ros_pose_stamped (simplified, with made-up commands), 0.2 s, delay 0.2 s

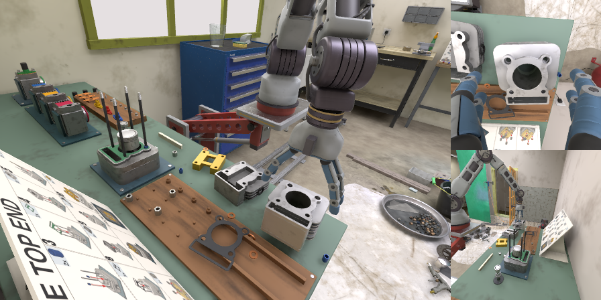R 604 -435 128, 0 -4 -100, 100 9 0, 126, tips 18 -74 147, 18 74 147, -18 74 147, -18 -74 147. Camera 717 -840 445, -53 66 -53, 75 66 7
pose: {position: {x: 0.6044, y: -0.4349, z: 0.1276}, orientation: {x: 0.674, y: 0.739, z: -0.014, w: 0.014}}
gripper: {position: 0.1261}
thumb: {thumb_x: 0.0183, thumb_y: -0.0740, thumb_z: 0.1468}
index: {index_x: 0.0184, index_y: 0.0741, index_z: 0.1467}
middle: {middle_x: -0.0184, middle_y: 0.0742, middle_z: 0.1468}
ring: {ring_x: -0.0184, ring_y: -0.0739, ring_z: 0.1466}

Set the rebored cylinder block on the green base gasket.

pose: {position: {x: 0.6049, y: -0.4349, z: 0.1154}, orientation: {x: 0.674, y: 0.738, z: -0.013, w: 0.015}}
thumb: {thumb_x: 0.0183, thumb_y: -0.0739, thumb_z: 0.1468}
index: {index_x: 0.0184, index_y: 0.0735, index_z: 0.1468}
middle: {middle_x: -0.0184, middle_y: 0.0733, middle_z: 0.1470}
ring: {ring_x: -0.0184, ring_y: -0.0736, ring_z: 0.1467}
